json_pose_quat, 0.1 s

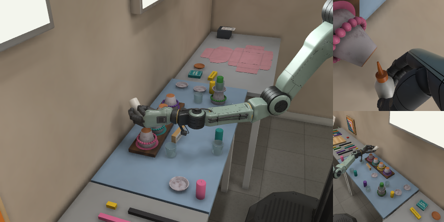R 775 359 989, 91 -41 1, 41 91 0, 37, tips 20 28 148, 31 84 150, 8 84 150, -13 51 67. Base. Camera 151 1353 1699, 38 -77 -52, -90 -44 -1
{"arm": {"position": [0.775, 0.359, 0.989], "rotation": [0.696, 0.145, 0.688, -0.150], "gripper": 0.037, "thumb": [0.020, 0.028, 0.148], "index": [0.031, 0.084, 0.150], "middle": [0.008, 0.084, 0.150], "ring": [-0.013, 0.051, 0.067]}, "base": [0.000, 0.000, 0.000]}

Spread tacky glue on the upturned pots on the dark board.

{"arm": {"position": [0.775, 0.359, 0.983], "gripper": 0.022, "thumb": [0.021, 0.035, 0.147], "index": [0.030, 0.080, 0.149], "middle": [0.008, 0.080, 0.149], "ring": [-0.013, 0.051, 0.068]}}
